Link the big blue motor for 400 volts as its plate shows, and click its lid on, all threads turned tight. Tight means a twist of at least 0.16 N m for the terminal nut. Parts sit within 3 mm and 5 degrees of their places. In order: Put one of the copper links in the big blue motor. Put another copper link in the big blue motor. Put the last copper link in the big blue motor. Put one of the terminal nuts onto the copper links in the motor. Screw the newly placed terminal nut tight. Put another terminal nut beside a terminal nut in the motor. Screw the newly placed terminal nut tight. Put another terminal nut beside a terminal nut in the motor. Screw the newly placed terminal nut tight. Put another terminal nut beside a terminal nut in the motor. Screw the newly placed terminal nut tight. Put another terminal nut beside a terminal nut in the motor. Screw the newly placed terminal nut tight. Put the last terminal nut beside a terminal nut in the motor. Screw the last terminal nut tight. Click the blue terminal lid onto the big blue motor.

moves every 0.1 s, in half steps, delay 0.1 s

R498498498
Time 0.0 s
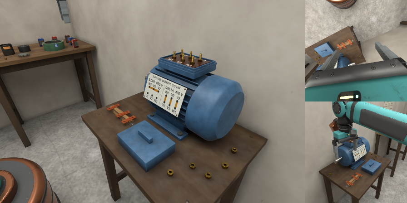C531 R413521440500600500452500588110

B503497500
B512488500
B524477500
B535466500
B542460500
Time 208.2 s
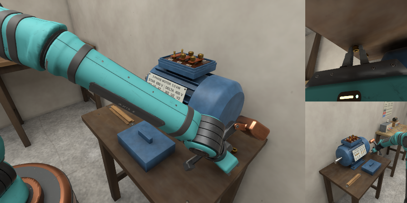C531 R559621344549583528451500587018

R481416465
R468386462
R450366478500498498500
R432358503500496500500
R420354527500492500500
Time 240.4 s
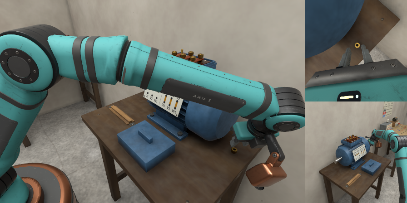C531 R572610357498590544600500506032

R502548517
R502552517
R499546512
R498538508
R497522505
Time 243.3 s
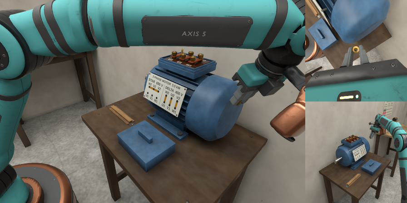C531 R558561353486590541594499533019

R433390604502464502500
R435414625502464500500
R437440642500464500500
R441460651500466500500
R446476656500468500500
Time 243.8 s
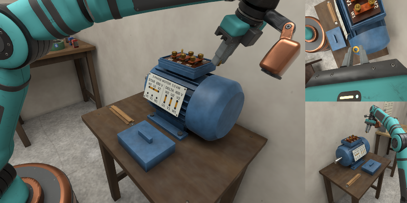C531 R545541372476590536583500556019

R450488659502470500500
R451494661502474500500
R451496661502478500500
R452496655500484500500
R457498644500488500500
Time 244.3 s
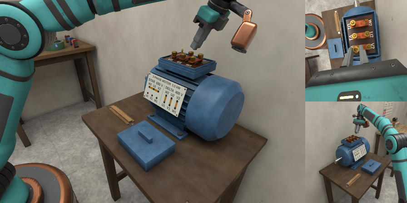C531 R536538404469590531570500571019

R467510609
R479522573
R488522536
hold
hold
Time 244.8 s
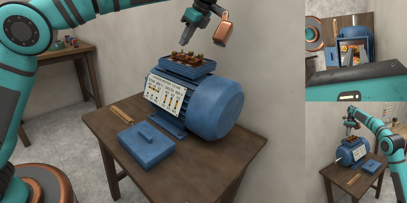C531 R530541425467590529566501575019

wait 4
R496498499
hold
hold
R498498500
hold
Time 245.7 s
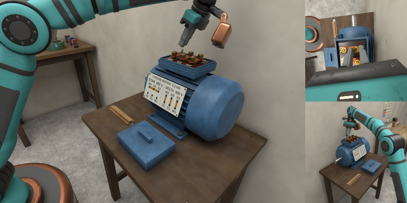C531 R530542425467590529566500575019

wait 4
R498500500
R498504500
R498508500
R498512500
R496512499500500498500
R496514499
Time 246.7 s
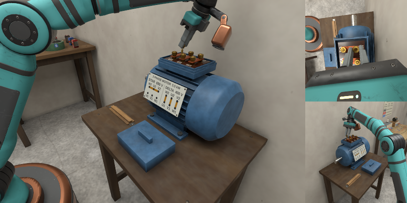C531 R530543425467590529566500575019

R496512501
R498514502
R498512502
R498512500
R498508500
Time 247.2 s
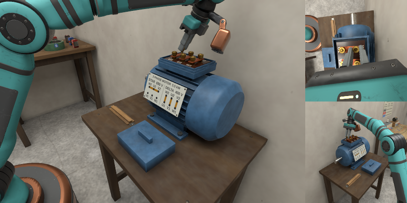C531 R530546425468590529566500575019

hold
hold
R498500502500500500512
hold
hold
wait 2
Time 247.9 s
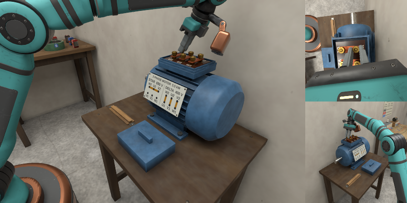C531 R530547425467590529566500575020

hold
R496496499498498498500
R498496500492486490500
R498498500484470480500
R498498502480450471500
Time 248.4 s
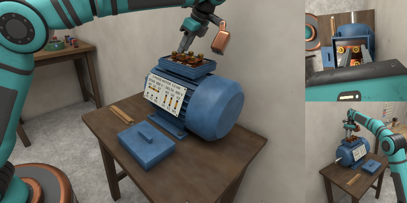C531 R530548425469591527564500577031

R498498502479434465500
R498498500484418462500
R498498500487408460500
R498498498493402459500
R498498500495412460500
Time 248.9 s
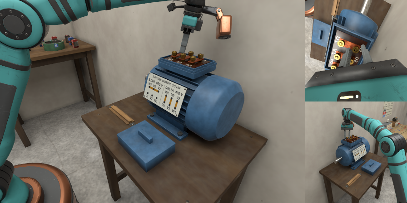C531 R530548425485599504519499598031

R498498498496472470500
R498498500498546483469
R500498500499604494500
R500500500500632498500
R500500500500640500500
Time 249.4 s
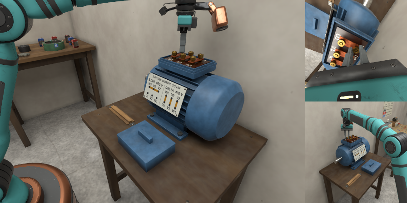C531 R530548425500600500524500597019

R500500500500642500500
R500500500500642500500
R500500500500642500500
R500500500500642500500
R500500500500640500500
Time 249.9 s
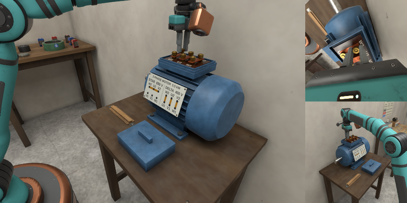C531 R530548425500600500594500535019

R500500500500640500500
R500500500500640500500
R500500500500642500500
R500500500500628500500
R500500500500556498500
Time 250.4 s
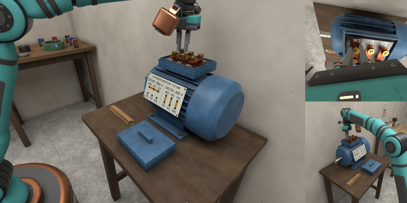C531 R530548425500600500582500443019

R500500500500472498510
R500500500500404500509
R500500500500372500500
R500500500500362500500
R500500500500358500500
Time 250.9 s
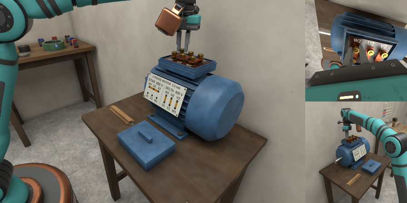C531 R530548425500600500595500468024

R498498500500358500500
R496496499500360498500
R496496499500360498500
R496496499500360498500
R498496500500360500500
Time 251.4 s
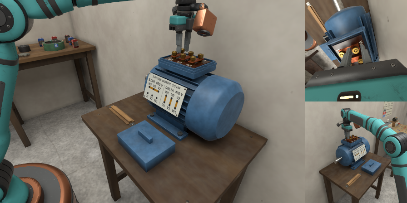C531 R530548425500600500580500561028

R498498502500360500500
R498498500500360500500
R498498500500366498500
R498496500500402498500
hold
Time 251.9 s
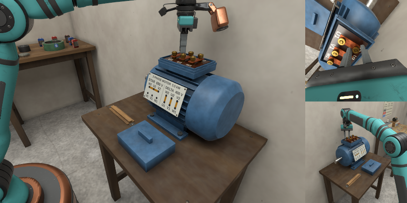C531 R530548425500600500497500600028

hold
hold
hold
hold
R498498500500542500472
R498498500500586500500
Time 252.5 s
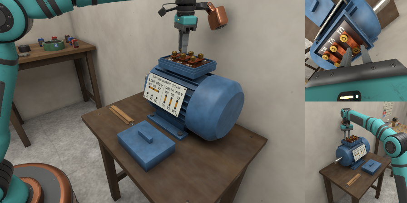C531 R530548425500600500481500598028

R498498500500622500500
R498498500500636500500
R498498502500640500500
R498498502500640500500
R498498502500640500500
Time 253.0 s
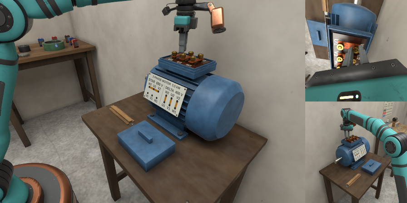C531 R530548424500600500551500586018

R498498502500640500500
R498498502502640500500
R498498502502640500500
R500498502502640500500
R500498502500640500500
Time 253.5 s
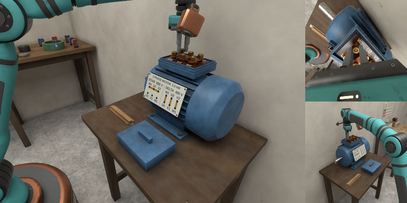C531 R530548424500600500600500506018

R500498502500640500500
R500498502500626500500
R502498502500554498500
R502498502502470498510
R502498502502402498500
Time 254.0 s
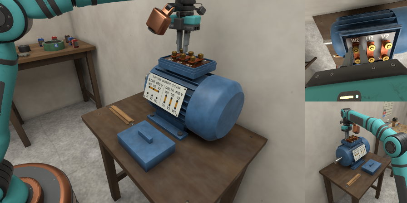C531 R530548424500600500569500428018

R500498502500370500500
R496496499500362500500
R496496499498360498500
R498498500500360498500
R498498500500360498500
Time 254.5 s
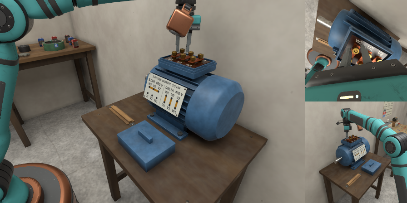C531 R530548425500600500600500497028

R498496500500360500500
R498496500500360500500
R498496500500360500500
R496498499500360498500
R496498499500360498500
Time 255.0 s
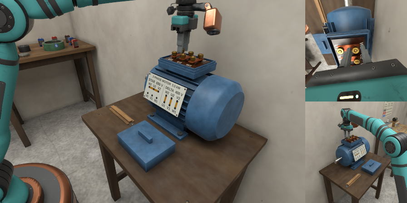C531 R530548425500600500559500581028

R496498499500374498500
R498498500500446498500
R498498500500530500472
R498498500500598500500
R498496500500630500500
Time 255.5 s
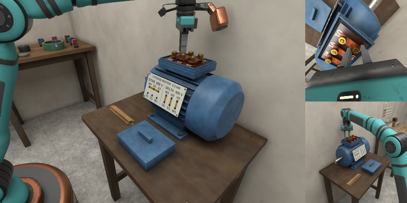C531 R530548425500600500501500600023

R498496500500638500500
R498496500500640500500
R498496502500640500500
R498496502500640500500
R498496502500640500500
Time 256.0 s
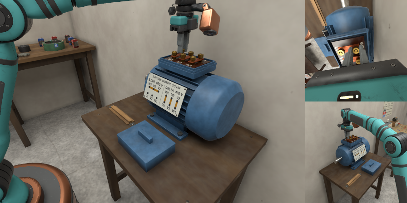C531 R530549424500600500580500560019

R500496502500640500500
R500496502500640500500
R500496502500640500500
R500496502502640500500
R500496502502632498500
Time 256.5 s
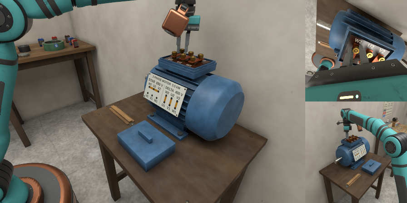C531 R530549424500600500595500468019

R500496502502598498500
hold
hold
hold
hold
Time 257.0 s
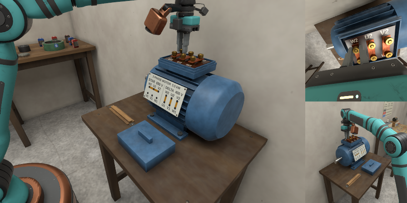C531 R530549424500600500559500419019

hold
R498498500500500500500
hold
hold
hold
R498498500500500500500
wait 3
R500496500500458500510
R500496502500416500509
R500496502500380500500
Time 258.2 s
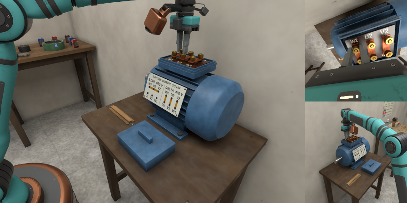C531 R530549424500600500560500420029

R498496500500366500500
R498498500500362500500
R498498500500360498500
R498498500500360498500
R498496500500360498500
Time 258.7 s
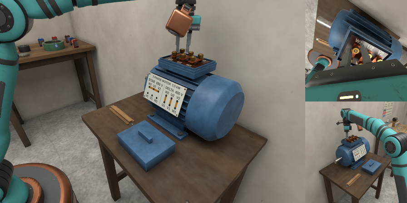C531 R530549425500600500600500496028

R498496500500360500500
R498498500500360500500
R498498500500360500500
R498498500500360498500
R498496500500360498500
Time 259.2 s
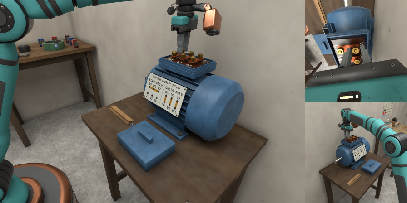C531 R530549425500600500560500580028

R498498500500370498500
R496498499500438498500
R496498499500522500472
R496496499500594500500
R498496500500628500500
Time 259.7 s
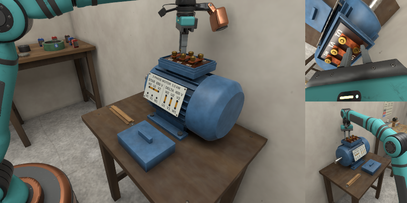C531 R530549425500600500499500600028

R498498500500638500500
R498498500500640500500
R500498500500640500500
R500498500500640500500
R500498502500640500500
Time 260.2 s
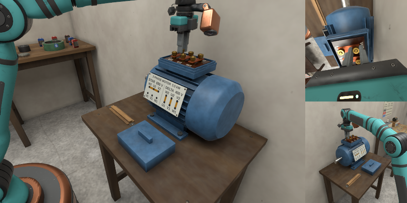C531 R530549425500600500579500562019

R500498502500640500500
R500498502500640500500
R500498500500640500500
R500498500500640500500
R500498500500630500500
